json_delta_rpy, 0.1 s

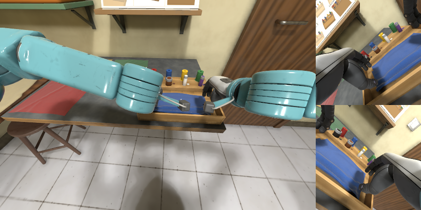R 559 -154 80, 28 1 -96, 96 1 28, 38, tips 15 20 124, 21 74 125, 4 74 125. L 559 33 81, 28 1 -96, -96 -1 -28, 39, tips 15 -20 124, 21 -74 125, 4 -74 125. Base. Head 4 46. Camera 260 6 352, 69 5 -72, 7 -100 0

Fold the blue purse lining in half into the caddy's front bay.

{"right": {"position": {"x": 4.3, "y": -0.2, "z": 9.6}, "rotation": {"roll": 0.0, "pitch": 1.5, "yaw": 0.0}, "grip": 0.41}, "left": {"position": {"x": 4.4, "y": 0.5, "z": 9.5}, "rotation": {"roll": 0.2, "pitch": 1.6, "yaw": 0.0}, "grip": 0.42}}
